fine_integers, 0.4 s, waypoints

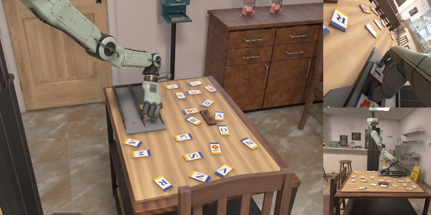R 445 303 27, -24 -8 -97, 22 -98 3, 32, tips 20 20 130, 21 91 132, 8 53 89, -14 48 79. Base. Camera 470 -1107 944, 2 85 -52, 100 -1 1
44468,30273,2686,30440,3346,-3909,3231,2024,2030,13001,2138,9088,13223,778,5254,8907,-1372,4844,7935,0,0,0

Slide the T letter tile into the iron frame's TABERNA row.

44411,30148,3906,30356,3338,-3963,3720,2234,1577,13281,2120,9149,13254,744,5211,8925,-1372,4852,7979,0,0,-1
